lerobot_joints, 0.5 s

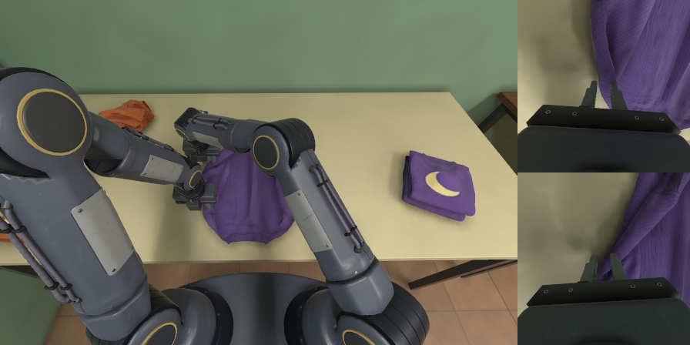R joints -37 76 6 50 -36 60 56, 564 180 37, 24 0 -97, 0 -100 0, 24. L joints -29 29 -25 127 -24 21 28, 382 173 36, 14 0 -99, 0 -100 0, 24. Torso joints 476. Base. Head 0 54. Camera 46 1 679, 58 0 -81, 0 -100 0
{"right_j1.pos": -36.9, "right_j2.pos": 76.4, "right_j3.pos": 6.2, "right_j4.pos": 50.2, "right_j5.pos": -36.0, "right_j6.pos": 60.0, "right_j7.pos": 56.0, "right_grip.pos": 22, "left_j1.pos": -28.7, "left_j2.pos": 29.4, "left_j3.pos": -25.0, "left_j4.pos": 127.1, "left_j5.pos": -24.5, "left_j6.pos": 21.3, "left_j7.pos": 28.3, "left_grip.pos": 22, "t1.pos": 475.7, "forward.pos": 0.0, "left.pos": 0.0, "turn_left.pos": 0.0, "pan.pos": -0.1, "tilt.pos": 54.3}

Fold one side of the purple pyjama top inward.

{"right_j1.pos": -36.7, "right_j2.pos": 76.5, "right_j3.pos": 5.7, "right_j4.pos": 53.0, "right_j5.pos": -36.3, "right_j6.pos": 56.9, "right_j7.pos": 57.4, "right_grip.pos": 22, "left_j1.pos": -28.0, "left_j2.pos": 32.8, "left_j3.pos": -25.2, "left_j4.pos": 127.0, "left_j5.pos": -24.6, "left_j6.pos": 18.8, "left_j7.pos": 28.7, "left_grip.pos": 22, "t1.pos": 475.7, "forward.pos": 0.0, "left.pos": -0.1, "turn_left.pos": 0.0, "pan.pos": -0.1, "tilt.pos": 54.3}
